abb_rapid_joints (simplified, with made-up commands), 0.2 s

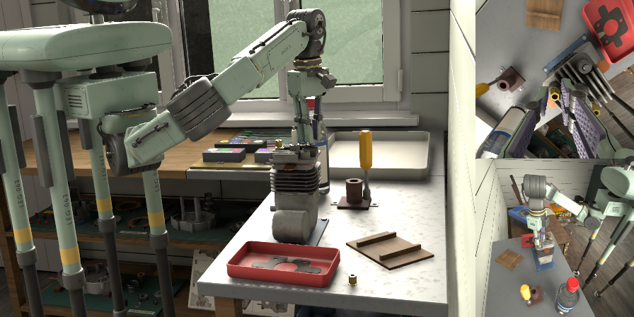R joints 20 110 -65 104 117 -108 -70, 563 257 234, 0 0 -100, -29 -96 0, 20. Torso joints 614. Base. Camera 1313 -813 536, -65 71 -26, 75 66 -8
MoveAbsJ [19.7,109.7,-64.5,104.2,116.6,-107.9,-69.6], v10, fine, tool0;
g_MoveTo 19.6;
Set_torso [614.4];
Set_base [0.0,0.0,0.0];

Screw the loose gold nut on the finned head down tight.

MoveAbsJ [19.1,108.9,-64.1,104.1,116.0,-108.6,-97.7], v20, fine, tool0;
Set_torso [615.4];
Set_base [-0.1,0.0,0.0];
